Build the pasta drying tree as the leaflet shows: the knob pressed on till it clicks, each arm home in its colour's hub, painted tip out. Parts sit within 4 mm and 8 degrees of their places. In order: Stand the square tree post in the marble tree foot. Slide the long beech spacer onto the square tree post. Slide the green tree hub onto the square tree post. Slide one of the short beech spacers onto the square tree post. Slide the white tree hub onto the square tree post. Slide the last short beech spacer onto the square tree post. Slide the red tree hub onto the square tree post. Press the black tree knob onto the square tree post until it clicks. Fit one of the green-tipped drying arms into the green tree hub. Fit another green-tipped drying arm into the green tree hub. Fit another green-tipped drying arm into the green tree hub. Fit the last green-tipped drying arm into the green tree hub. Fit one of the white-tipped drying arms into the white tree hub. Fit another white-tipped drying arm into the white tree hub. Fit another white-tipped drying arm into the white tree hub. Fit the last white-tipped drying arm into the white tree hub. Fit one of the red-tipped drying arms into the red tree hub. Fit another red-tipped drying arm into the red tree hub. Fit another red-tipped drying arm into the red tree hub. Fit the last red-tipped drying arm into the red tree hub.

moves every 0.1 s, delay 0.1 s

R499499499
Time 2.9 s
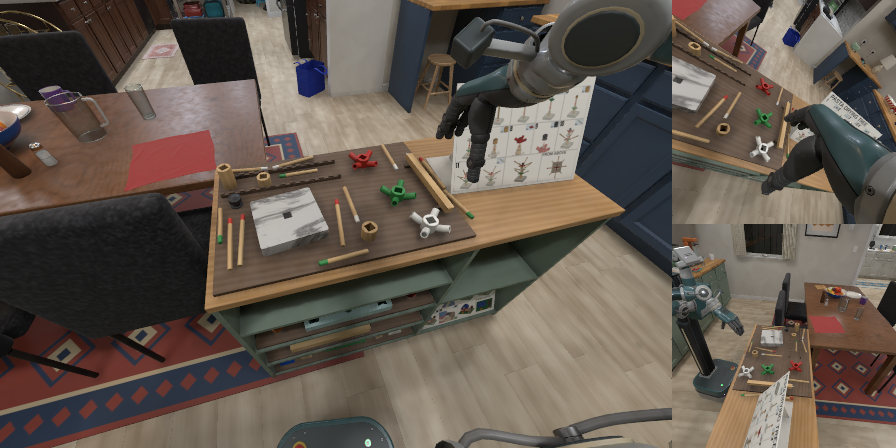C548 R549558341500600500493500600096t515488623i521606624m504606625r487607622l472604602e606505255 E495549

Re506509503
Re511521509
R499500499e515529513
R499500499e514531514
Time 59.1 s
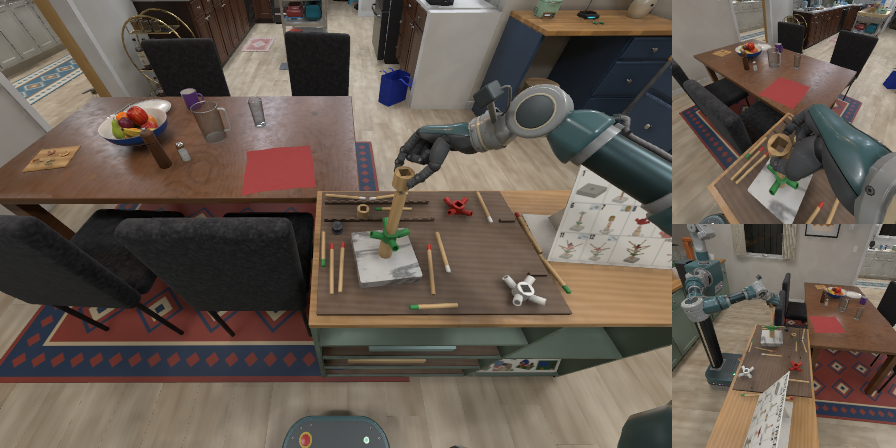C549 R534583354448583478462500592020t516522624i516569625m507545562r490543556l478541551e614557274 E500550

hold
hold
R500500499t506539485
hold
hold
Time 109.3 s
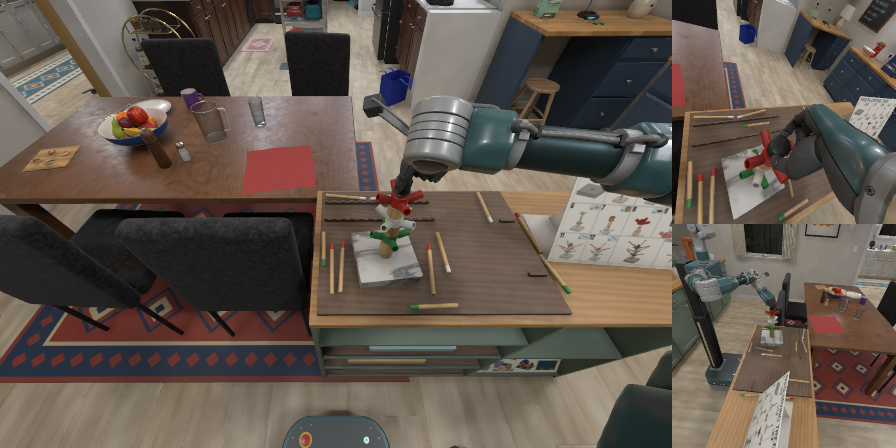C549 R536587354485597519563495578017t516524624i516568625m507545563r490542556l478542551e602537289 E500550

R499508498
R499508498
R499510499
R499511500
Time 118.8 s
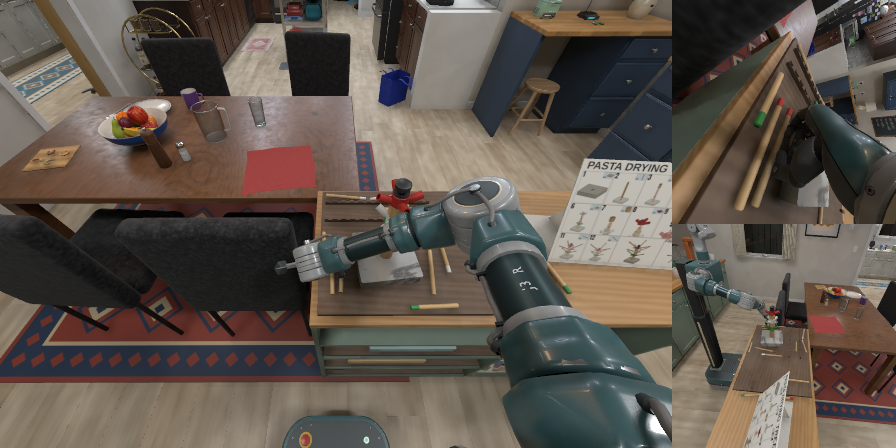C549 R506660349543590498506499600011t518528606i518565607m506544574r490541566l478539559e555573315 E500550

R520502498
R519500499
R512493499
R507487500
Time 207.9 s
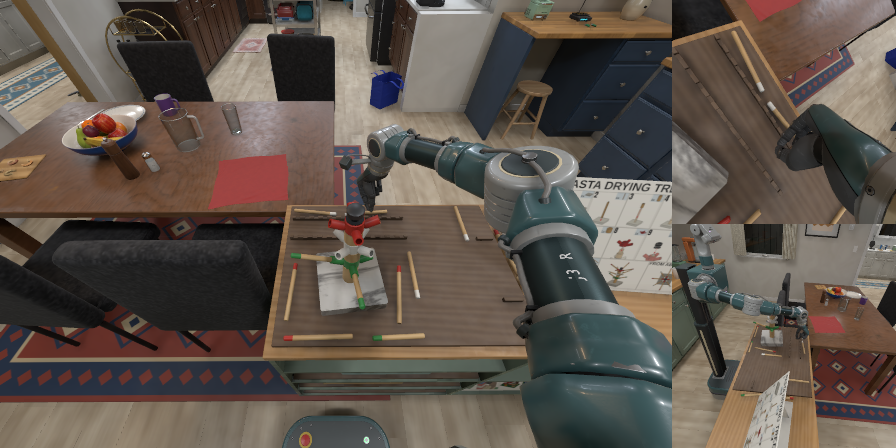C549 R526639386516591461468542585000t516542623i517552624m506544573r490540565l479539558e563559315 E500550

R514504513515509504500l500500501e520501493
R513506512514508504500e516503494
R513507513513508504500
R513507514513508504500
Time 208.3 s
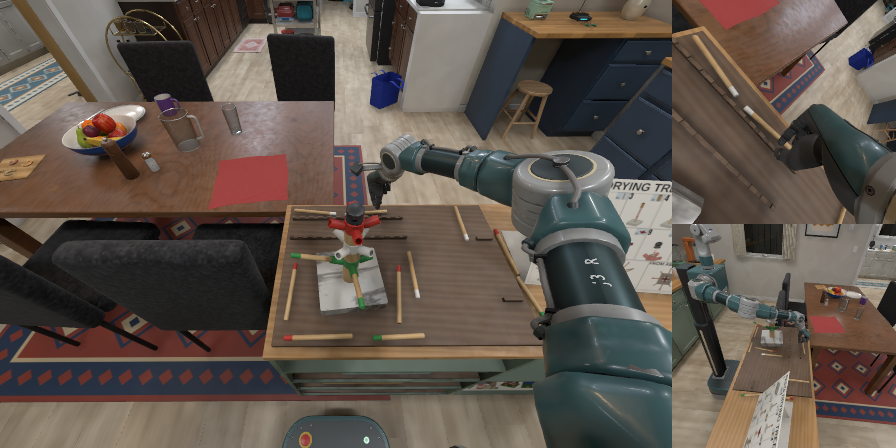C549 R531641393508597479477522595000t515537625i516557626m506544574r490540566l479539559e572559312 E500550

R513509514512507503500
R513509513512507503500
R509511510509505502500
R505513505506503501500
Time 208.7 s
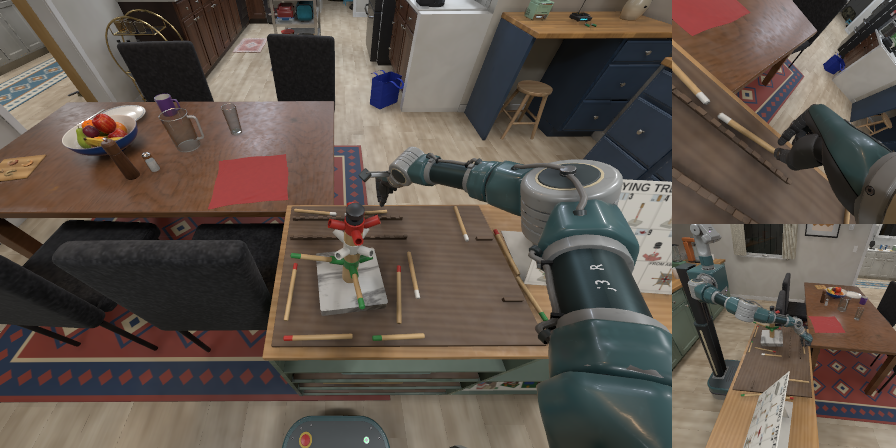C549 R536645399501600495486505599000t514537625i516557626m506544574r490540566l479539559e575561311 E500550

R502514503503502500500
R502514502503501500500
R501509502
hold
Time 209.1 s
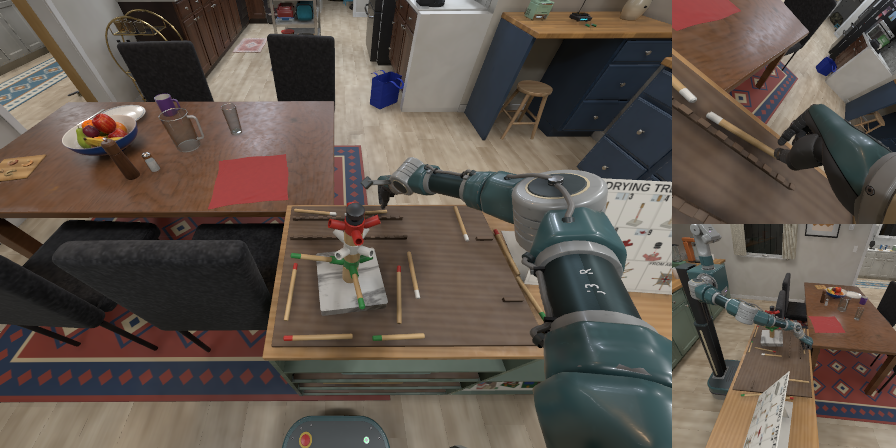C549 R538651401501600500488500599000t514537625i516557626m506544574r490540566l479539559e575565310 E500550

hold
hold
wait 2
R499498498
hold
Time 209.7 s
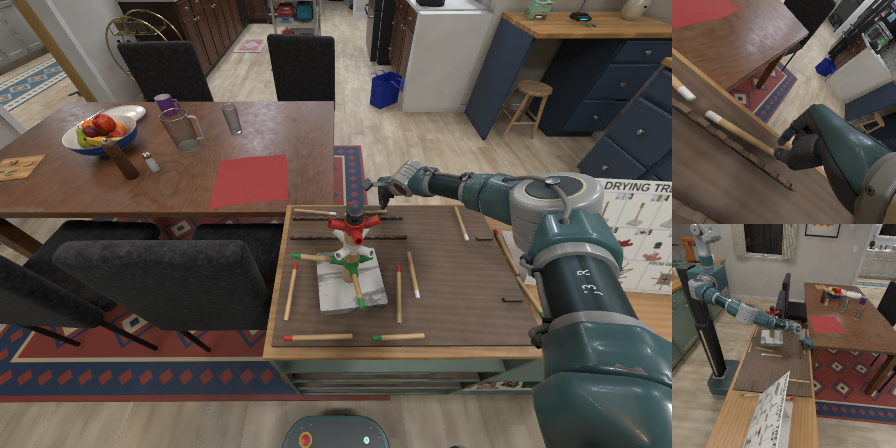C549 R538652402501600500488500599000t514537625i516557626m506544574r490540566l479539559e574566310 E500550

hold
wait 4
R498507497500502500500
R498514495e493508503
R498516495500502500500
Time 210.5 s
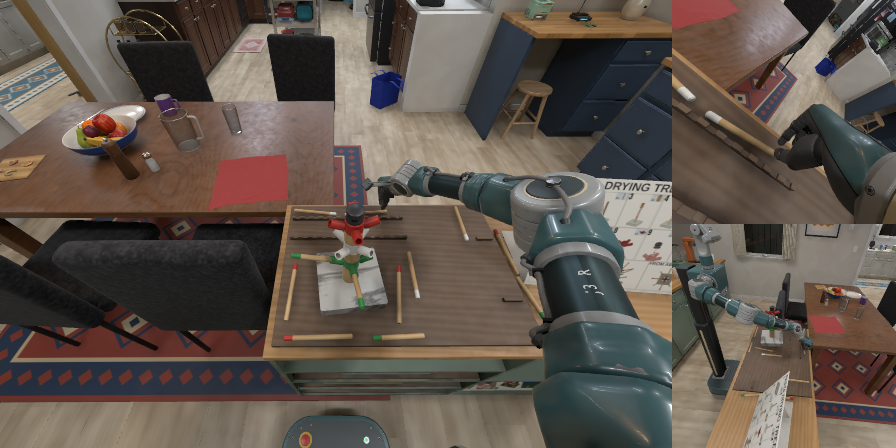C549 R538652402501600500489500599000t514537625i516557626m506544574r490540566l479539559e574566310 E500550

R499510498
R499507498
R499504498
R501503498t501500499i500500499
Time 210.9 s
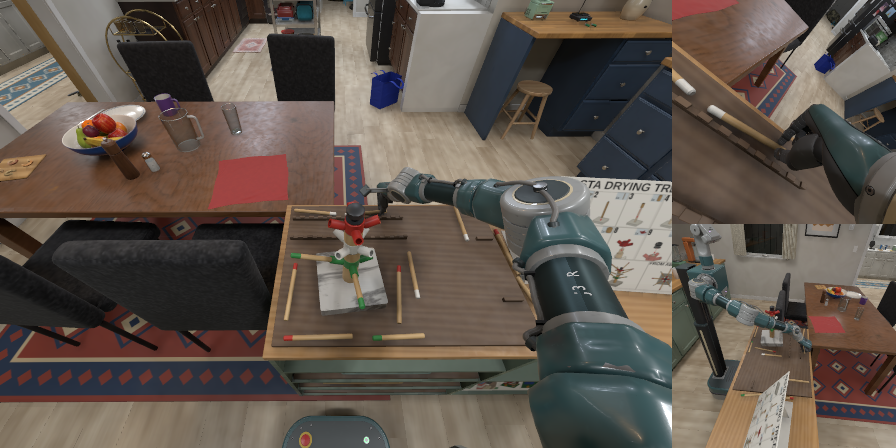C549 R538657401500600500491500600000t514536625i516557626m506544574r490540566l479539559e573568311 E500550

R504501499t501501499i500499499
R507500499500501499500
R511499499i500498499
R515499498500502500500t500503499
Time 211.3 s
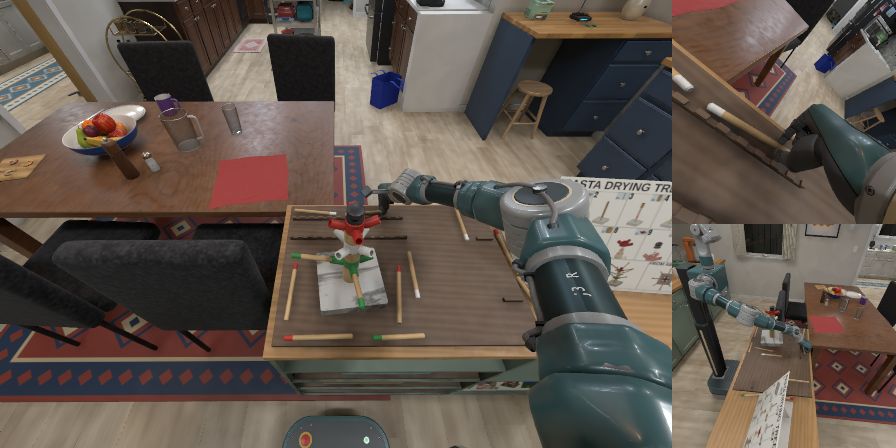C549 R539658401501600500491500600001t515535625i516558626m506544574r490540566l479539559e573569310 E500550

R519499498500502500500
R519499498500502500500t500508498i501493498m500500499r500500499
R518499499500502500500t501514495i502486495m500500497r500500497l501500497
R518499499t502521492i504479492
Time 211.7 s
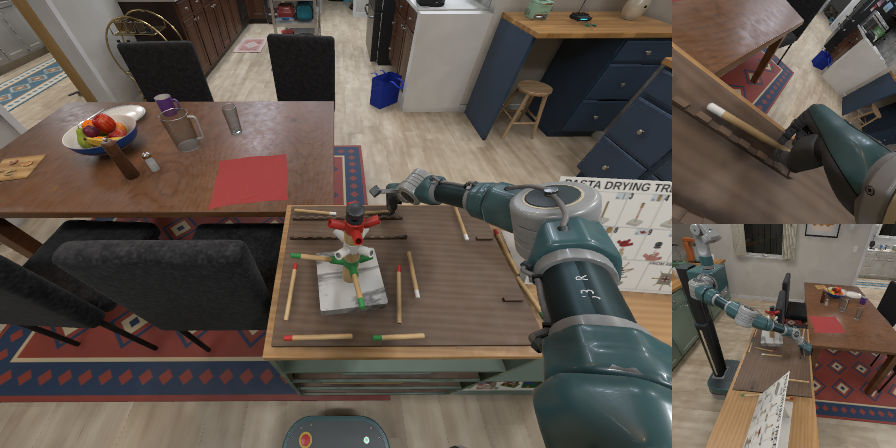C549 R546658401501600500493501600000t515536624i516558625m506544574r490540566l479539559e576569309 E500550

R518499499501502500500m500500497r500500497e505500498
R519499498t502519493i502481492m500500497r500500497l501500498
R521502497500502499500t501513495i497486494m500500497r500500497l500500498
R522505497t501504499i497495498m500500497r500500497l500500498
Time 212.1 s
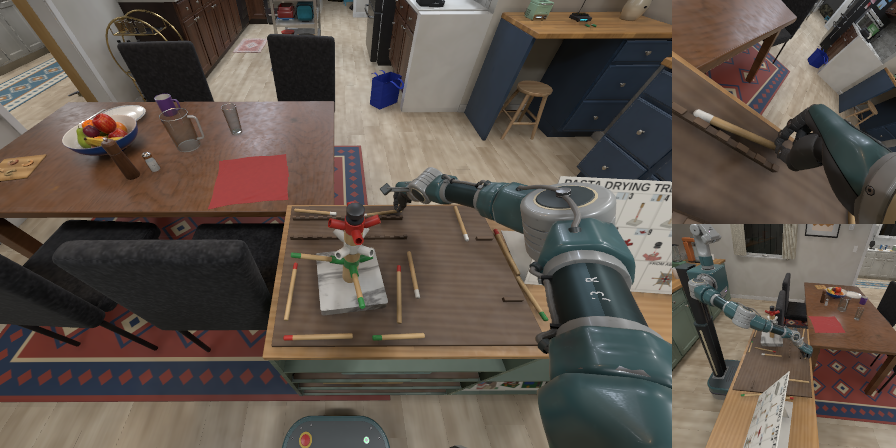C549 R554656402500600501496499600000t515543622i520551624m506544570r490540562l479539556e580568308 E500550

R522504497499501499500t502501500i500498499m500500497l500501498
R519501498500501500500m500500497r499501499
R517498498t502495502i499505502m500500507r499502505l499501504
R517498497l500499506
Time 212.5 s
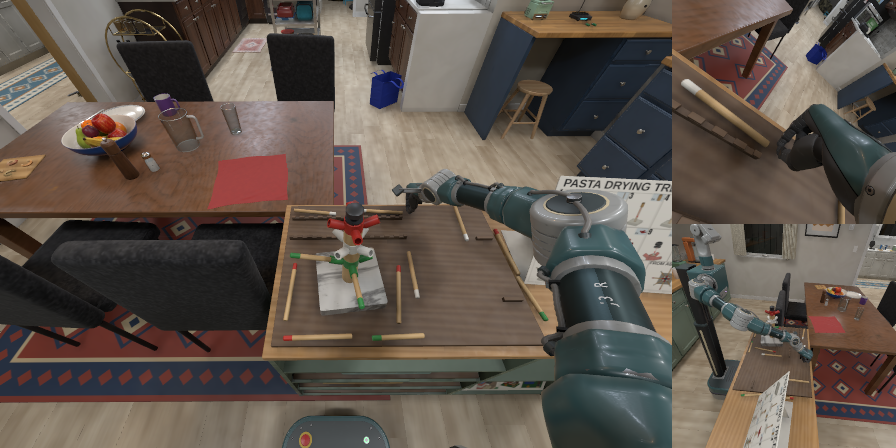C549 R562658401501600500497500600000t513542623i517552624m506544567r490540560l479540554e582569305 E500550

R518498498500501499500r500500506
R519499498i500501500m500500502
R520499498500501500500r500499501
R520499497
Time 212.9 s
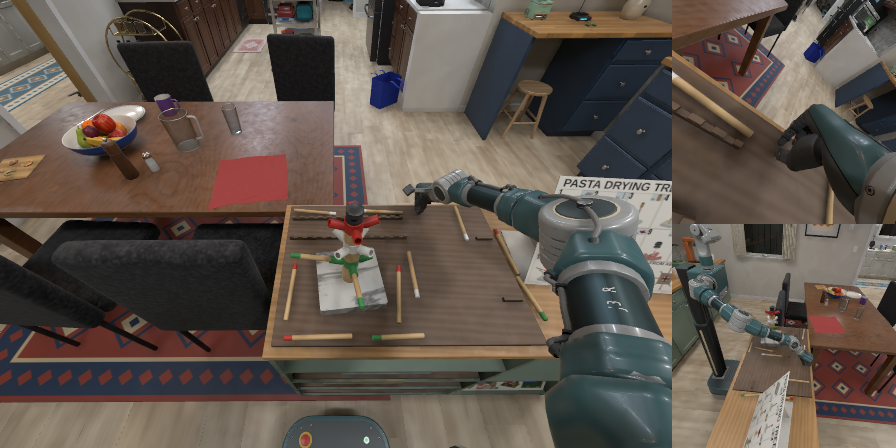C549 R570658401501600500498500600000t515537624i516557626m506544575r490541566l479539559e584570304 E500550

R519499497500501500500
R518499497
R518499497e501503498
R518499495
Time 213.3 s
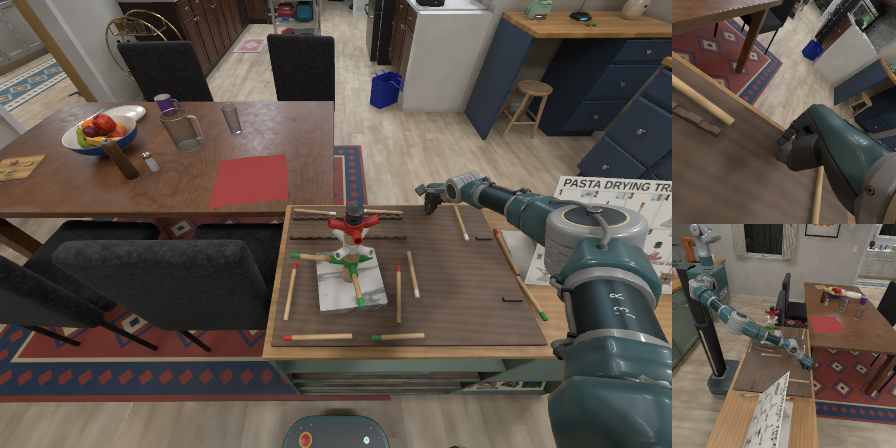C549 R578658400501600499499501600000t515537624i516556626m506544575r490540566l479539560e587572302 E500550

R519498493501501499500
R517499490
R514498487
R510498484
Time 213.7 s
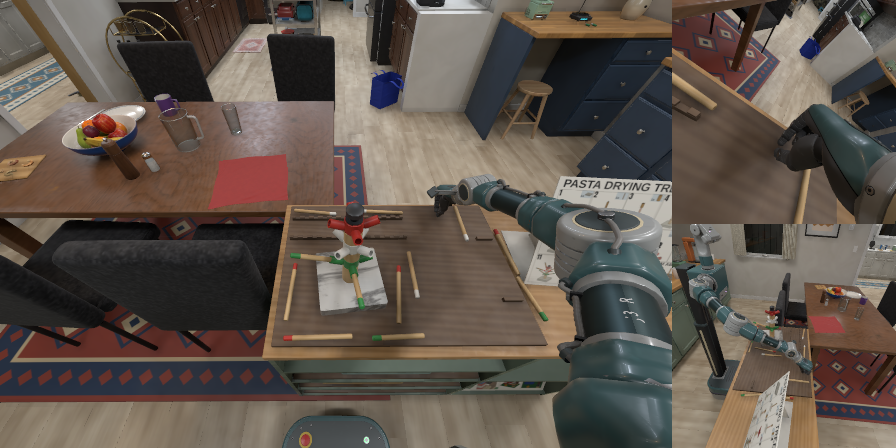C549 R586658398501600500500500600000t515537624i516556625m506544575r490540566l479539560e590572299 E500550

R507498482
R503499480
R501499478
R499498478
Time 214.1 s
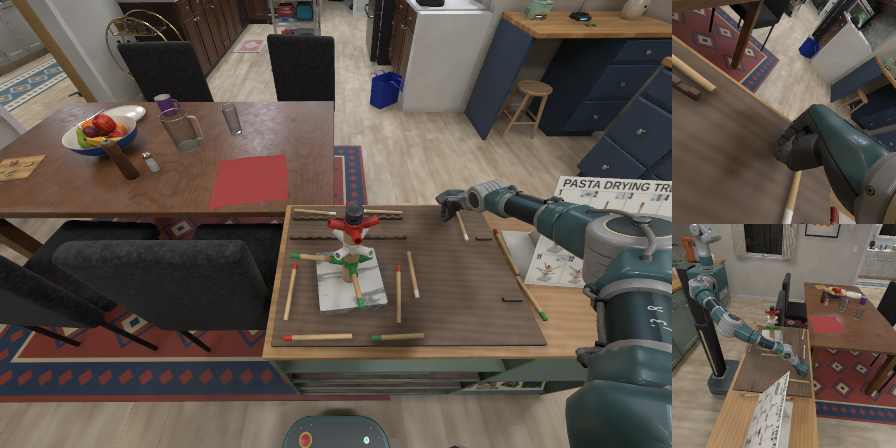C549 R589658392501600500500500600000t515537624i516556625m506544575r490540566l479539560e596569295 E500550

R498498479
R498499483
R498498488
R498497493
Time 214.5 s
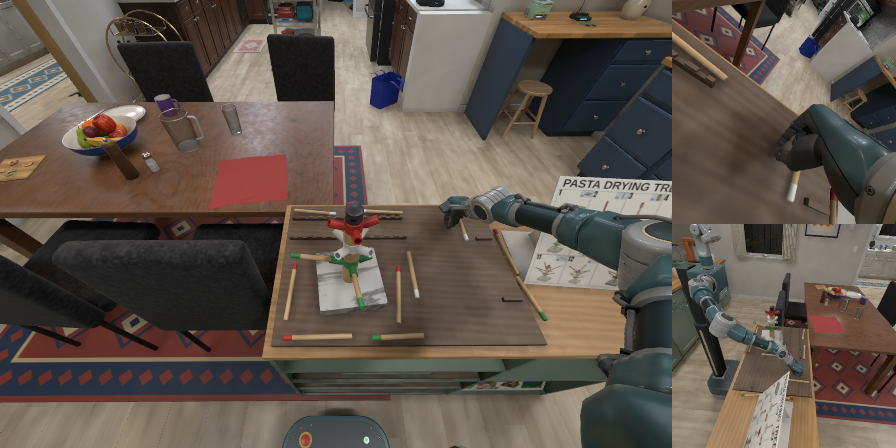C549 R590658385501600500500500600000t515537624i516556625m506544575r490540566l479539560e602566290 E500550

R498496497
hold
hold
hold
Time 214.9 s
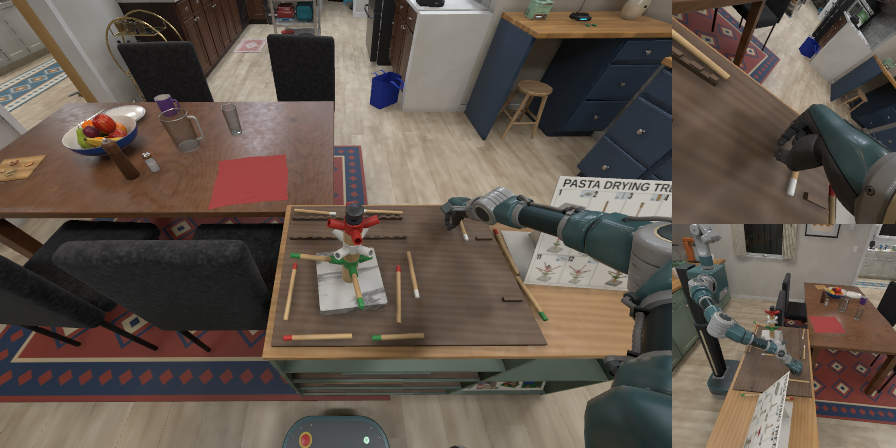C549 R590657383501600500500500600000t515537624i516556625m506544575r490540566l479539560e603565289 E500550

R498498498t500495500i499505500
R498497498e499497501
R499494498e500496501
R499491498e501495500
R498485498
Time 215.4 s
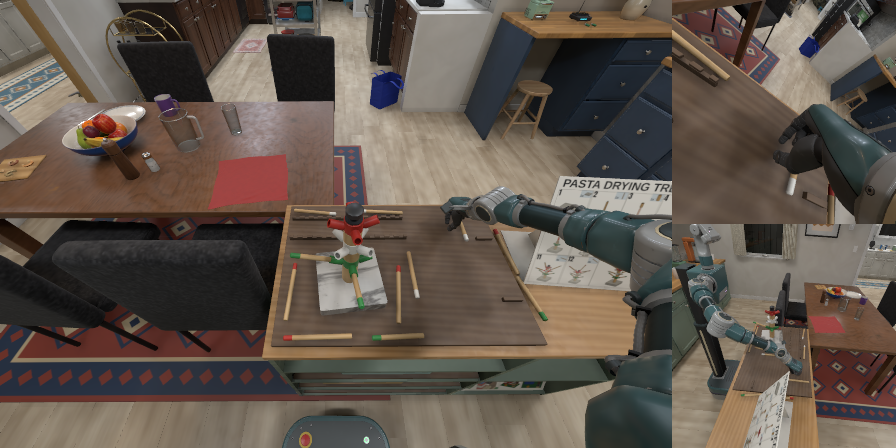C549 R590656383501600500500500600005t515533624i515561625m506544575r490540566l479539560e603564289 E500550

R498482498
R498485499
hold
hold
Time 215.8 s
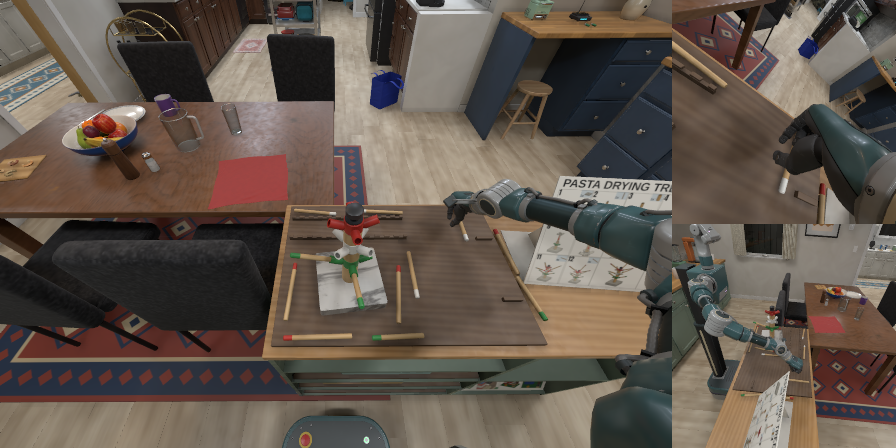C549 R590650383501600500500500600005t515532624i515561625m506544575r490540566l479539560e605561287 E500550

hold
R482497504t500499500i500502500
R463495511500501501500
R444493518500502501500e476500526
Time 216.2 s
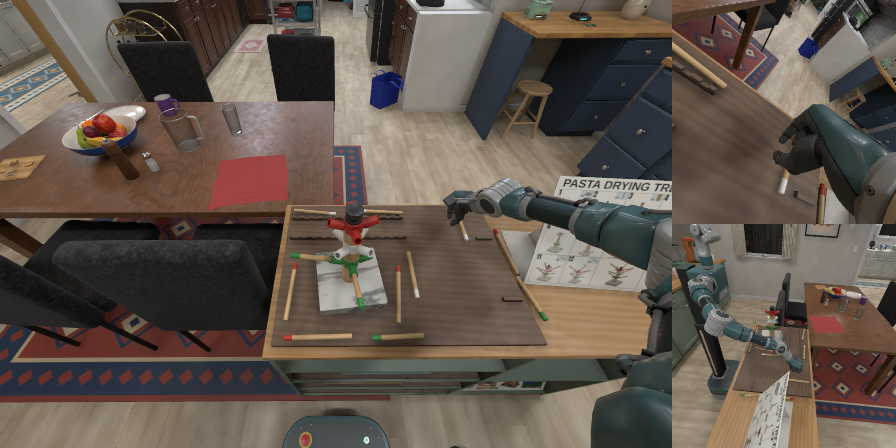C549 R588650384501600500500500600005t515532624i515561625m506544575r490540566l479539560e604561288 E500550

R436493520499503500500t500499500e469498530
R432491522500503500500
R433491521500503500500
R435494521500503500500
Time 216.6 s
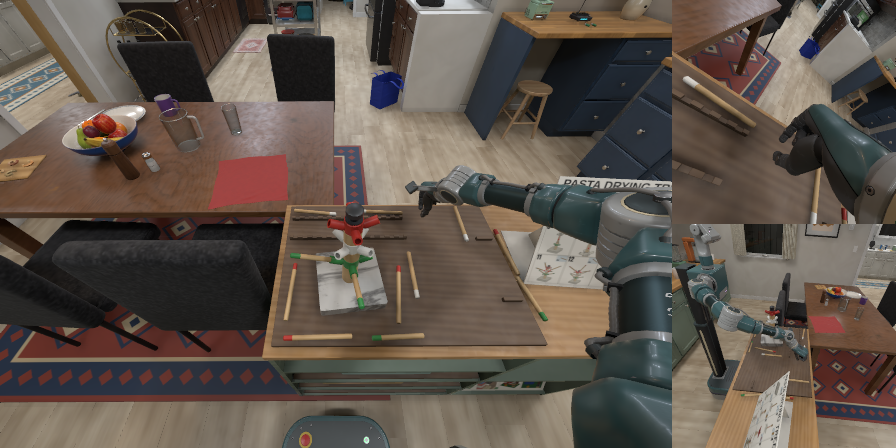C549 R564647392501600500504500600007t515531624i516562625m506544575r490540566l479539560e593561299 E500550

R438498519500503500500e455507527
R454510514e460510521
R473518508
R490516502
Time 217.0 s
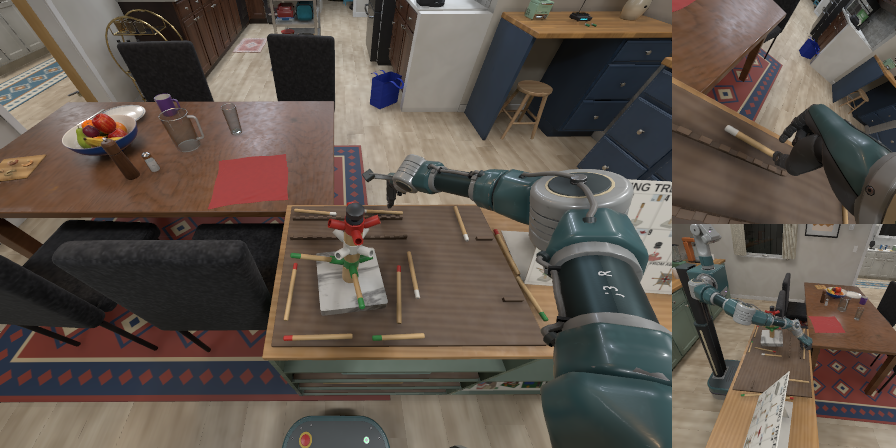C549 R541647400501600500508500600007t515531624i516563625m506544575r490540566l479539560e577563309 E500550

hold
R499499499
hold
hold
